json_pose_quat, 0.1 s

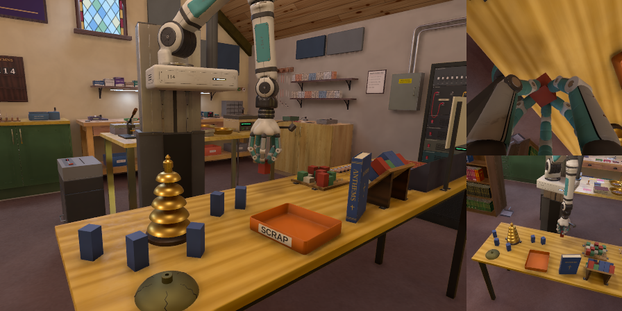R 332 244 848, 0 -1 -100, 30 -95 1, 26, tips 0 -24 147, 21 -6 146, 9 18 145, -8 18 145, -21 -6 146. Camera 1189 -279 1055, -89 41 -19, 42 91 2
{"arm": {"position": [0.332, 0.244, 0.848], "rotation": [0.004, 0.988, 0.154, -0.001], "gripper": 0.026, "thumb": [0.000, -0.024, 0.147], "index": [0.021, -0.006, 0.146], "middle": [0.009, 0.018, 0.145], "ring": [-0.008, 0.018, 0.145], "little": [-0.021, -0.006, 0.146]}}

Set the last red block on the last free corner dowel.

{"arm": {"position": [0.329, 0.299, 0.852], "rotation": [-0.002, 0.989, 0.145, 0.000], "gripper": 0.011, "thumb": [0.000, 0.003, 0.130], "index": [-0.010, 0.004, 0.122], "middle": [0.007, -0.010, 0.129], "ring": [-0.006, -0.012, 0.128], "little": [0.014, 0.004, 0.120]}}
